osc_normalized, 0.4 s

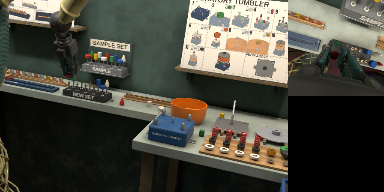R 467 99 109, 28 27 -92, 68 -73 -1, 23. Camera -31 -1448 520, 47 83 -30, 88 -47 8

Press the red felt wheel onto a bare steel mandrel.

[0.004, -0.004, -0.042, 0.000, 0.000, 0.000, 1.00]
